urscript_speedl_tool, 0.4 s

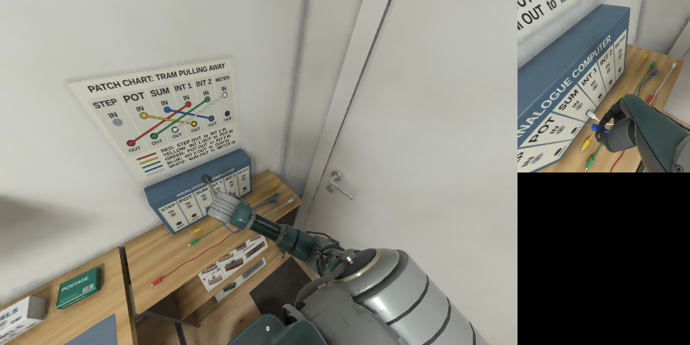R -185 588 370, -69 72 6, 50 41 76, 1, tips 15 36 124, 16 59 125, 7 45 62, -10 42 56, -22 42 51. Base. Camera 735, 0 71 70, 100 0 0

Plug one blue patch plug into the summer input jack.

speedl(in_tool([0.043, 0.044, 0.028, -0.20, 0.17, 0.61]), a=5)
rq_move(255)
set_thumb([0.000, 0.000, 0.000])
set_index([0.000, 0.000, 0.000])
set_middle([0.000, 0.000, 0.000])
set_ring([0.000, 0.000, 0.000])
set_little([0.000, 0.000, 0.000])
set_base([0.000, 0.000, 0.000])
